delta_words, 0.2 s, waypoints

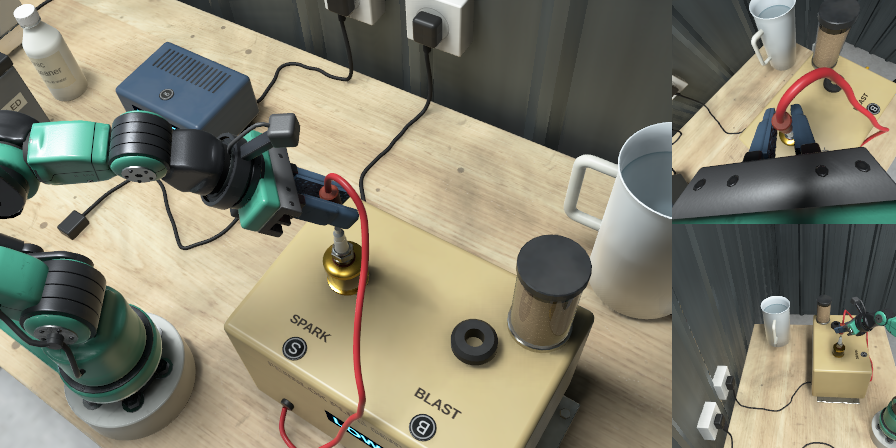R -58 487 357, 70 69 16, 22 0 -98, 15. Camera 1679, -10 82 57, 99 12 0

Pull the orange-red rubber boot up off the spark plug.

R right 15 down 1 near 23 cw 4 tipleft 2 close 15
